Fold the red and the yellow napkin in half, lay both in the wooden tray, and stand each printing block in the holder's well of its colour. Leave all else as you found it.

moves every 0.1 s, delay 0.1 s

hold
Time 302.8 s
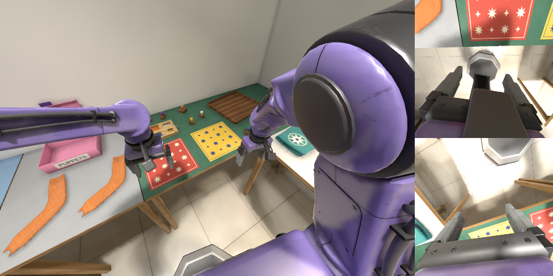C545 R544618336500600500405500468094e530510273 L457602315500600500595500532094e416515250

Re505498501
Re513495501
Re519493502
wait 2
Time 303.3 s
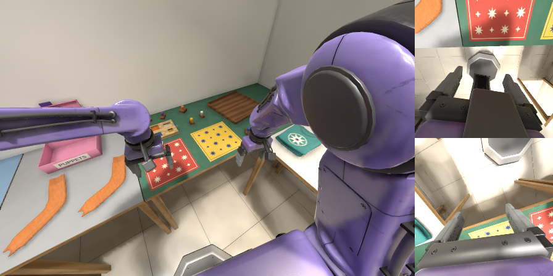C545 R544618336500600500405500468094e534508274 L457602315500600500595500532094e416515250

hold
hold
hold
hold
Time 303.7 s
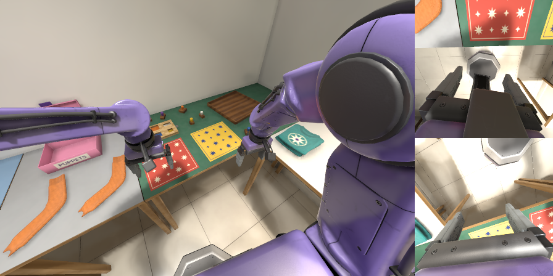C545 R544618336500600500405500468094e535508274 L457602315500600500595500532094e416515250

hold
B500500495
B500500484
B500500468
R502500500 B500500453
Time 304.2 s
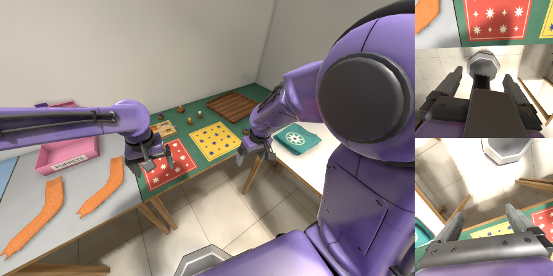C545 R545618336500600500405500468094e534508275 L457602315500600500595500532094e416515248

L503500501 B500500440
B500500431
R501500499 B500500424
R501500499 B500500422
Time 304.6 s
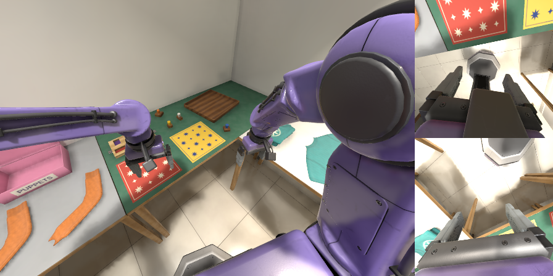C545 R545618336500600500405500468094e535508274 L457603315500600500595500532094e416515250

B500500422
B500500426
B500500433
B500500443
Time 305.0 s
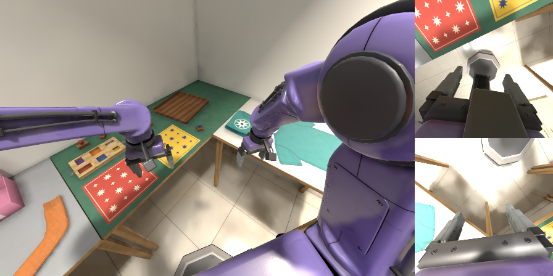C545 R545619336500600500405500468094e534508274 L457603315500600500595500532094e416515248

B500500456
R498499500 L499499499 B500500471
B500500487
L498500499 B504500495
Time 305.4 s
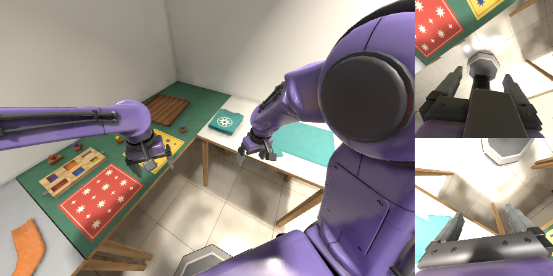C545 R545618336500600500405500468094e535508274 L457602315500600500595500532094e416515250

R498500500 L498500499 B513500495
B525500490
B535500484
B545499479
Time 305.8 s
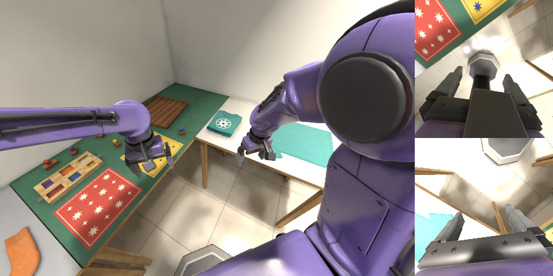C545 R544618337500600501405500468094e535508275 L457602316500600501595500532094e416515251

B553499474
R501500501 B560498472
B566498470
B570498468
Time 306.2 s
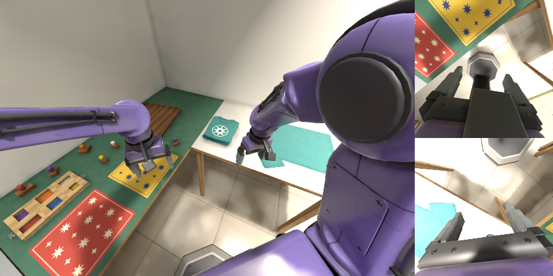C545 R545618337500600500405500468094e535508275 L457602315500600500595500532094e416515250

B573498468
B574498466
L501500500 B573498466
B570498467
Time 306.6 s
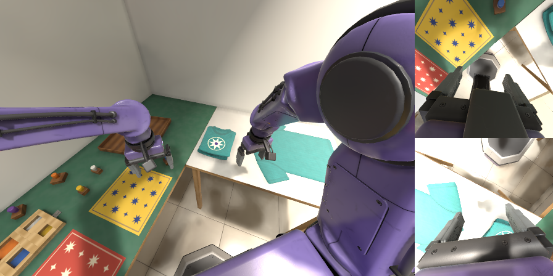C545 R545618336500600500405500468094e535508274 L457602315500600500595500532094e416515250

B566498469
B561498472
B554498476
B545499480
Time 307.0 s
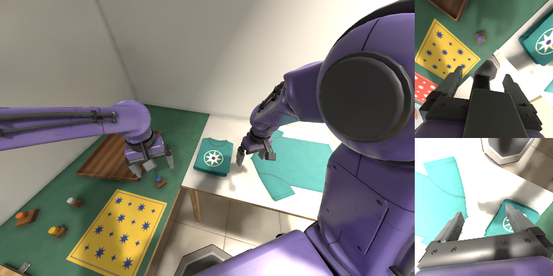C545 R545619336500600500405500468094e535508273 L457603315500600500595500532094e416514249

B535499485
B525499489
R500498497 L500498497 B515500493
B505500500
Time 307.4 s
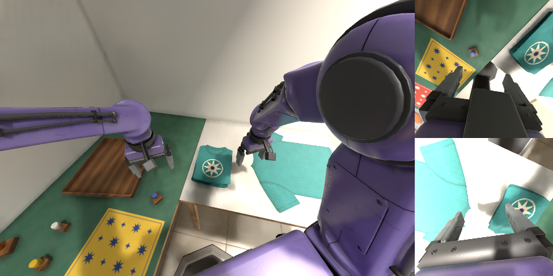C545 R545619336500600500405500468094e535508273 L457603315500600500595500532094e416514249

B500500508
R500499498 B498500517
B499500527
R498501501 B498500537
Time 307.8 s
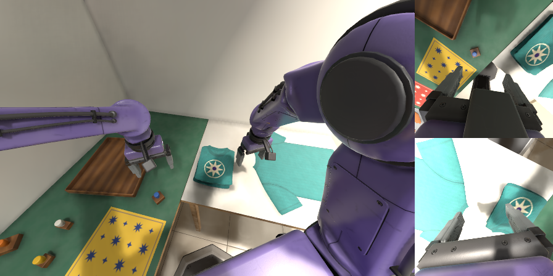C545 R544618336500600500405500468094e535508274 L457602315500600500595500532094e416515250

L498501501 B498500546
B497499555
R499499499 L499500498 B497499562
B497499569
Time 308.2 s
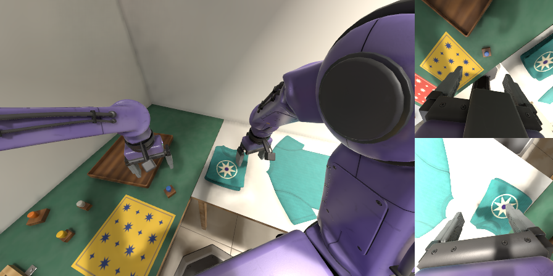C545 R544619336500600500405500468094e536508274 L457602315500600500595500532094e417515252

B497499574
L499500500 B496499580
B496499583
B496499586
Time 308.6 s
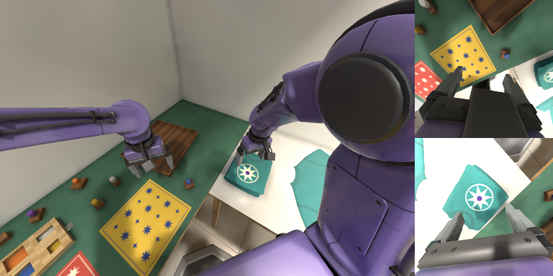C545 R544619336500600500405500468094e535508274 L457603315500600500595500532094e416514249

R499499499 B496499587
B496499588
B496499586
R500500500 B497499584
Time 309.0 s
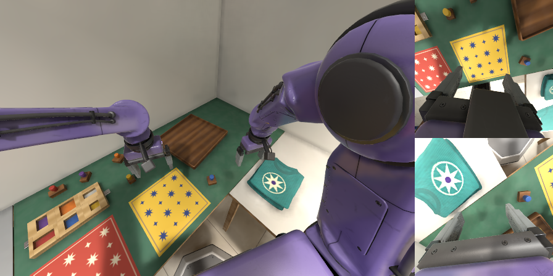C545 R544618336500600500405500468094e536508273 L457603315500600500595500532094e417515252

B497499581
B497499577
B497499571
B497499564
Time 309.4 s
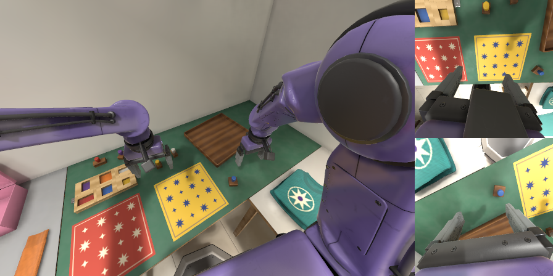C545 R544618337500600500405500468094e536508273 L457602315500600500595500532094e417515252

B498499557
R501500500 L501500500 B498499550
B499499541
R502500500 L501500501 B499499531
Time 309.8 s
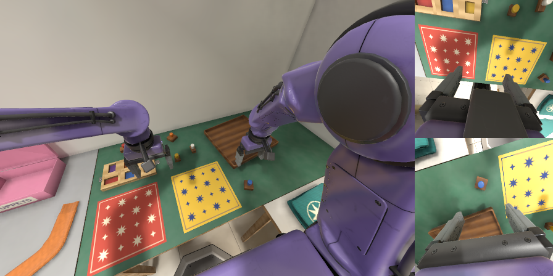C545 R544618337500600500405500468094e535508274 L457603315500600500595500532094e416515250

B499499521
B499499511
L502499500
hold
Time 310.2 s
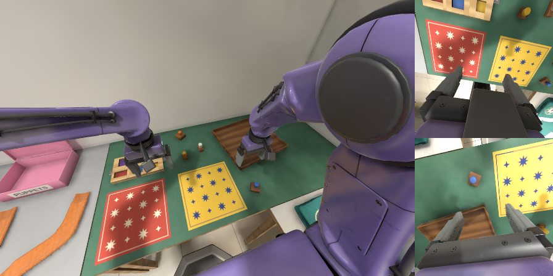C545 R544618336500600500405500468094e535508274 L457602315500600500595500532094e416515250

R501500500
hold
L500500500
hold
hold
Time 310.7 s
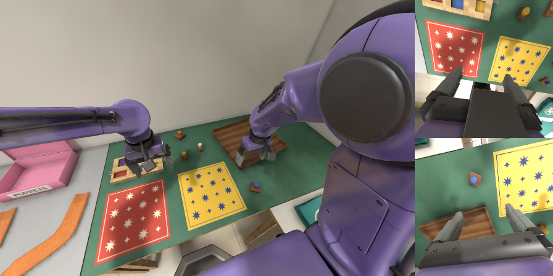C545 R544618336500600500405500468094e535508274 L457602315500600500595500532094e416514250

R492502497500496500500e504498498 L495503497500504500500 B500500500
R482503494500492500495e507497497 L489507494500508500495
R467505488500485500500 L480512489500515500500
R456507484500479500492e505497494 L472517486500521500497
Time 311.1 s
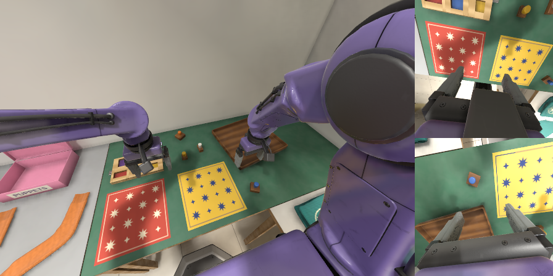C545 R539619334500600500408500460086e536507273 L454604313500600500597500523086e413515249

R447509481500475500500e508497496 L467520483500525500500
R443510480500474500497e507498500 L464522482500527500497
R442510479500473500500e507499504 L464522481500527500500
R442509479500473501496e502500506 L465522481500527500496
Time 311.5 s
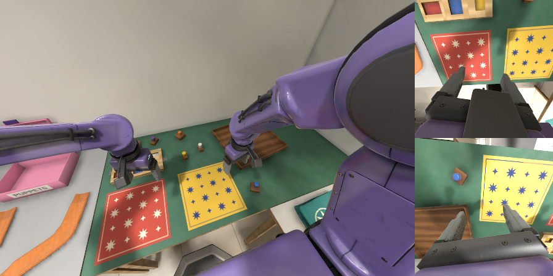C545 R525622329501600500420501440083e537507272 L445610309500600500600500499083e403520245

R441509478500472501500e502502511 L464523481500527500500
R441509479500472501497e499504514 L464523481500528500497
R440510479500472501500e498506518 L464523481500528501500
R441510479500473501497e493508519 L464522481500528501497
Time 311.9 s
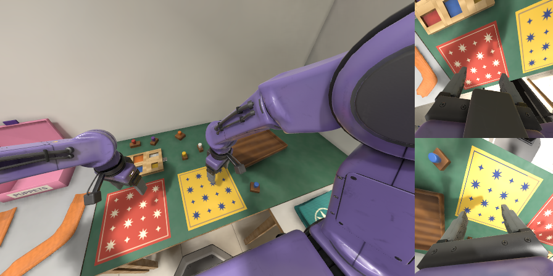C545 R507625323501600500441501419076e537508276 L434617303501600501596500471076e391527240

R441510479499473501500e490510521 L464522481500527501500
R441510479499473501496e487513522 L464522481499527500496
R441510479499472500500e486515525 L465523481499527500500
R441510479500472500497e482517523 L464523481499528500497
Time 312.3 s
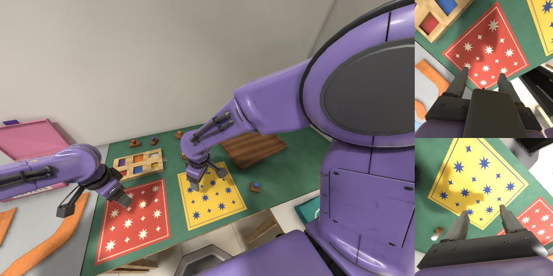C545 R487629316501600500470500405066e533511282 L421624297501600500581500442066e382535232

R441510479500472501500e481519524 L465523482500528501500
R442510479500473501497e477521521 L465523482500528501497
R442512479500473501500e476525523 L466525482500527501500
R445515479500473501496e474528522 L469527483500527500496
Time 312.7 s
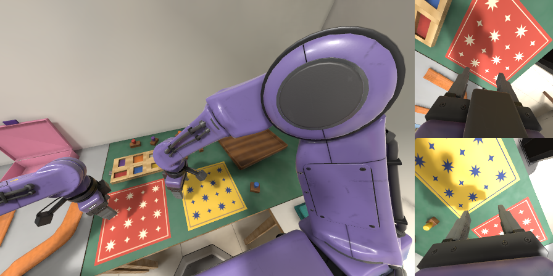C545 R471631310501600500495500400063e527517289 L412631292500600500564500423063e374546223

R450523482500473501500e474533525 L472530485500527500500
R457529485500474501500e476538528 L476532487500526500500
R468531489500478501500e481537528 L481529490500522501500
R477528492500483501500e486533524 L486524492500517501500
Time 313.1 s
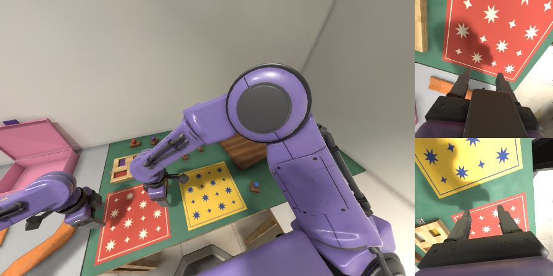C545 R458639305501600500522500403059e519528297 L404640288501600500540500409059e371557216

R487519495500489501500e492522516 L492515495500511501500
Re496512509 L496508497
hold
hold
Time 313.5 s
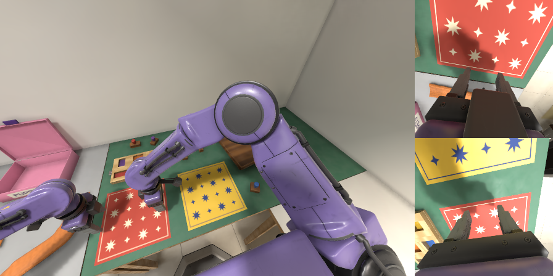C545 R454644304500600500532500405059e517533301 L402644287500600500531500405059e370560215

hold
hold
R500510500e498508505 L500509501
R501519500500501500500e497516511 L499519501
R501527500e496523515 L499526501
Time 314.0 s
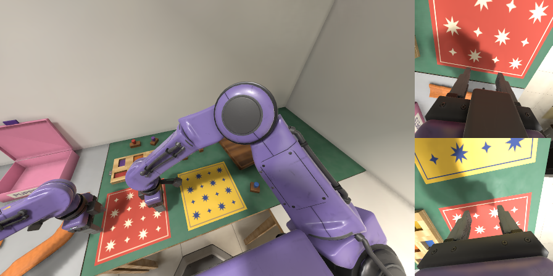C545 R454646304500600500531500405059e517535302 L402646287500600500531500405059e370559216

R500528501e497524516 L499528501500500499500
R500523501e497520512 L500523501
R500517500 L500516500
hold
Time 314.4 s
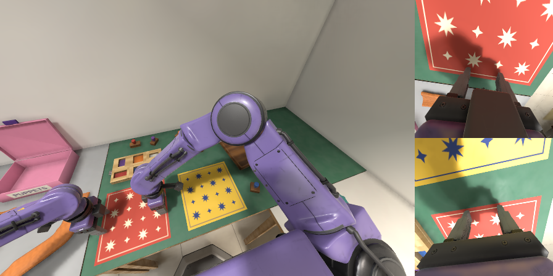C545 R454653304500600500531500405059e516541306 L402653287500600500531500405059e370560219

L500504499
R500503500500500500497 L500503499500500500497
R500503500500500500496
hold
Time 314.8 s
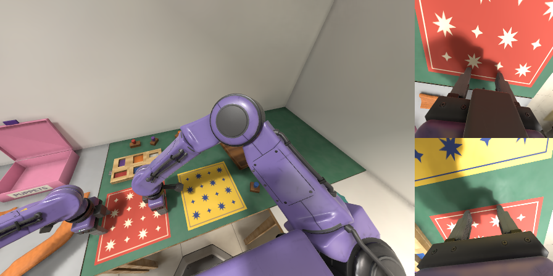C545 R454654304500600500531500405056e515542307 L401653287500600500531500405056e369560220

hold
R500503501500500500503
hold
hold
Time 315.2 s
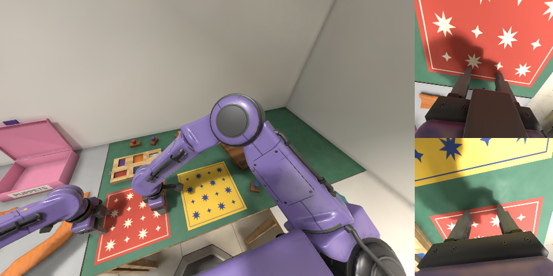C545 R454654304500600500531500405058e516542307 L401653287500600500531500405056e369560220

R501503499500500499495 L500502500500500500497
R501503499500500499490 L500502499499500500491
R501503498 L501502498
R501503498500500500496e501503503 L501502498500500500490
L501502497
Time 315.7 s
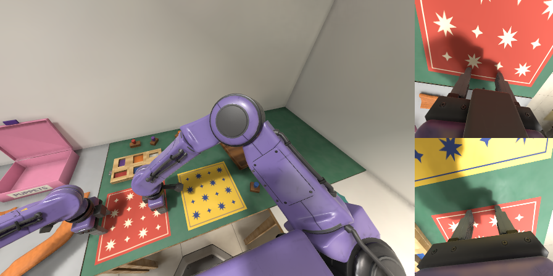C545 R454653304500600500531500405046e516542306 L401653287500600500531500405053e369560220

R501503498500500500491 L501502497500500500490
R501503497 L501502497499500500490
R501503498500500500493 L500502498499500500492
R501503497 L500502498
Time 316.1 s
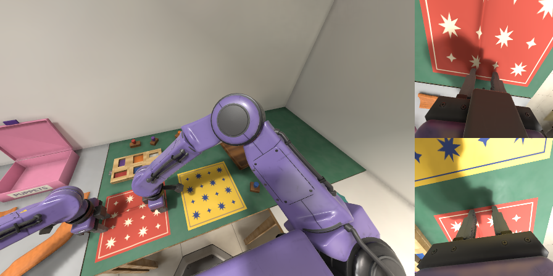C545 R454654303500600500530500405030e516542307 L402653286500600500531500405029e369560219

R501503498500500500490 L500502498500500500490
R501503498500500499490 L500502497500500500490
R501503498500500499490 L501502497500500500490
R501503498500500499490 L501502497499500500490
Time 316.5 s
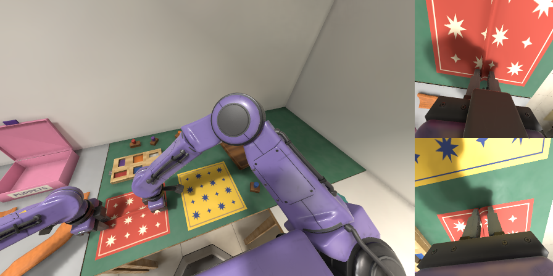C545 R454654303500600500530500405011e516542307 L402653286500600500531500405010e369561218

R501503498500500500495 L500502497500500500495
R501503498500500500495
R501503498 L500502497
hold
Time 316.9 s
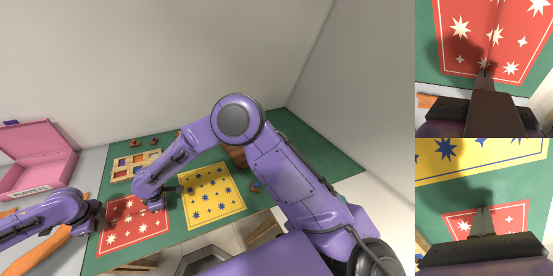C545 R454654302500600500530500405002e516541306 L402653285500600501531501405002e369561217

R501503498
hold
hold
R502492496497499499500 L501492496496500499500
R503481494494499498500 L502481494494500498500
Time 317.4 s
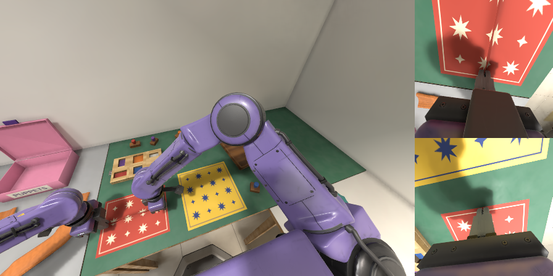C545 R454654302500600501530501405002e516541306 L402653285500600501531501405002e369561217

R503465492491499497500 L502465493491500497500
R503453492489499496500 L503453493488500496500e503484497
R503448491486500495500 L504447491485500495500
R503447490484500495500 L504447490483501495500
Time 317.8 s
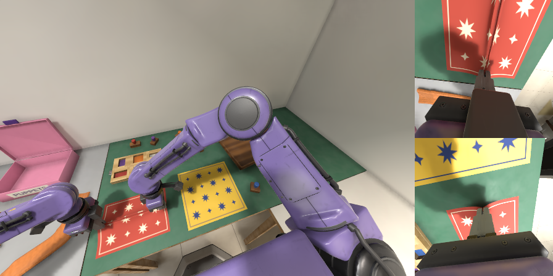C545 R455644300503600492531492405002e522538309 L403644283503600492531491405002e370557216

R503449490481500494500 L504448490481501494500
R504451490481500494500e516503512 L503451491481501494500
R504458491482499494500 L504457492483500494500
R503468494486499495500 L503467494486500495500
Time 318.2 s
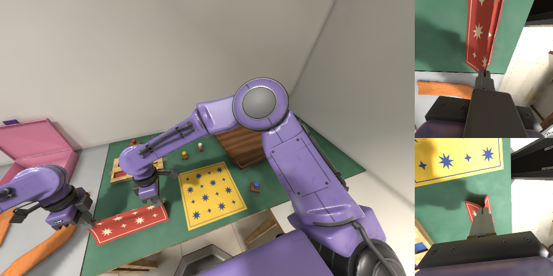C545 R456628297508596474530473409002e527538312 L404629280509596474530472409002e373548220

R500485501490500497500 L500485501490500497500
R496502511495500498500 L496501510
R493514521500500500500 L493514521500500500500
R491521529505500501500 L491520530505500502500e500506521
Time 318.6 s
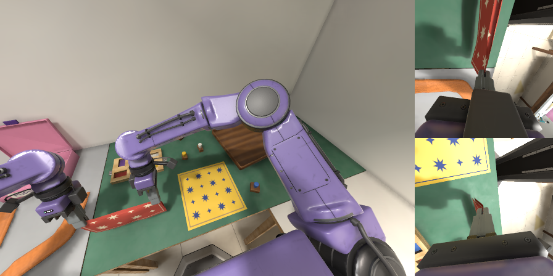C545 R456624298512593464529463412002e527541314 L404624281512592464529462412002e375544226

R489523534509500503500 L489522534509500503500
R489523534511500504500 L489523534511500503500
R489522532513500504500 L489523532513500504500
R491522529514500505500 L490523529515500505500
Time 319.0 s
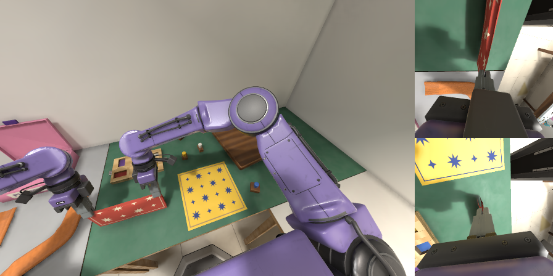C545 R453631308509596473530472409002e524544314 L400631291509596472530471409002e375546231

R491523527518500506500 L491523528518500506500
R492523526521500507500 L491524526521500507500
R492524524523500507500 L492524525523500507500
R493524524524500508500e489491487 L492525524525500508500e490520484
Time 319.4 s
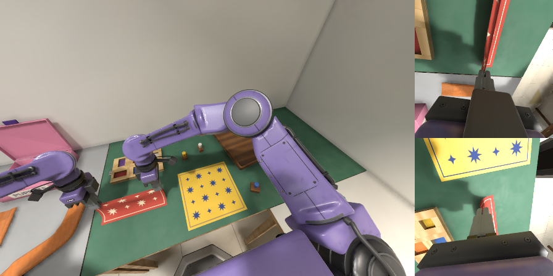C545 R450637315504599489531489406002e521543311 L398637298504599488531487406002e374550230

R493525524524500508500e486491485 L493525523525500508500
R493525523524500508500e485494485 L493525523525500508500
R493523522523500508500e484497486 L494523522524500507500
R494522520522500507500e484501487 L495522520523500507500
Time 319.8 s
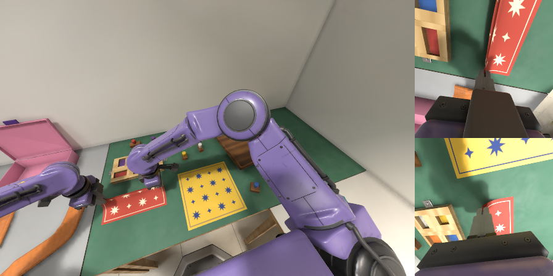C545 R448646323495598517531518406002e517541307 L395646306494599515531516406002e371556227

R495518516518500506500e485502489 L496518517520500506500
R496514512514499505500e488502491 L497514513516500505500
Re492501494 L499508508
R499505503505499502500
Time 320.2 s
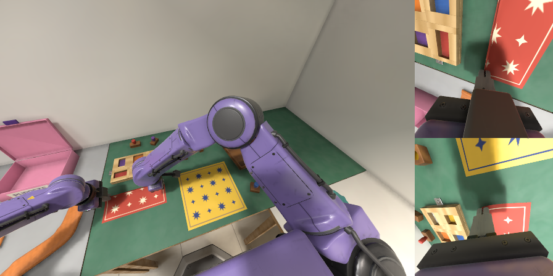C545 R447651328490594533530535411002e514542304 L394651311489594532529534411002e370560225

L500501502
hold
R500500500 L500500500501500500500
L500500500
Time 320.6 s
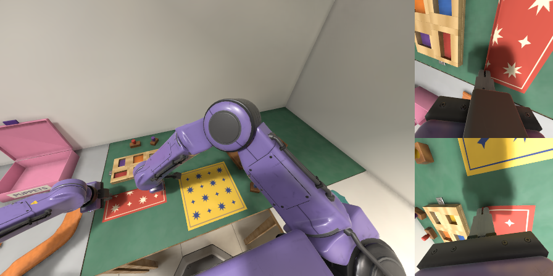C545 R446651328489593535530537412002e513542304 L394651311488593534529536411002e370560225

hold
hold
R500500500500500500512 L500500500500500500512
hold
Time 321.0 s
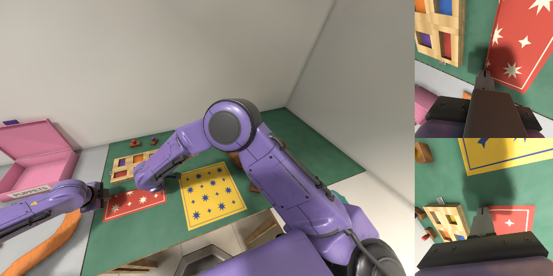C545 R446651328489593535530537412008e513542304 L394651311488593535529537412002e370560225

hold
hold
R500498500500500500504 L500498500500500500504
R500489500500501500500e508498505 L501490500
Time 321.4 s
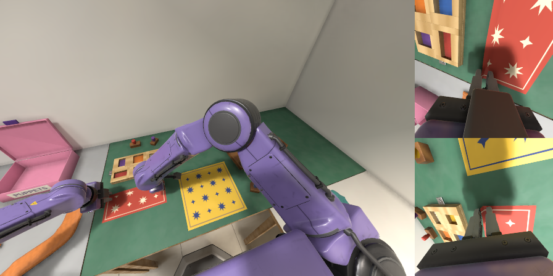C545 R446651328489593535530537412018e513542304 L394651311489593535529537412018e370560225

R501478500500501500511e516493509 L502478500500500500511
R507462500e526483509 L507462500
R516451501499500500504e534473507 L515452500499500500504
R534455500497500499500e544469508 L533456500496500499500
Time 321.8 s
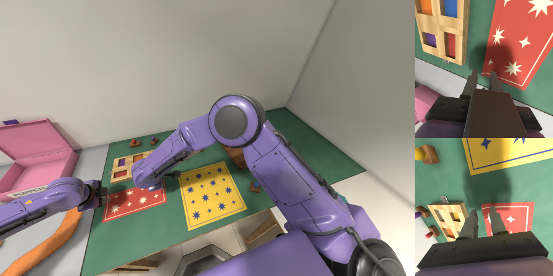C545 R448643328489593535529537412033e519538306 L395642311489593535529537412033e370558221

R551467500494500498504 L551468500494501498504
R565482500492500497500 L566482500492500497500
R572492501491500497504 L573492501491500497504e525463555
R576497501490500497500e566487513 L576497500490500497500e530467559
